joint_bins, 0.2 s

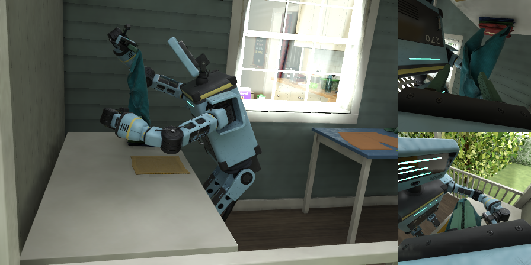R joints 129 14 -37 54 138 -103 -59, 459 -56 1405, -49 81 -32, 76 58 30, 2. L joints 96 34 -59 76 150 -94 -76, 479 103 1088, -60 -79 -17, 80 -60 -1, 61. Torso joints 413. Base. Camera 639 1944 1514, -26 -93 -26, -97 25 8

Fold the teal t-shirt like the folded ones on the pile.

129 124 129 120 131 120 123 0 126 124 128 127 130 126 127 141 128 128 128 128
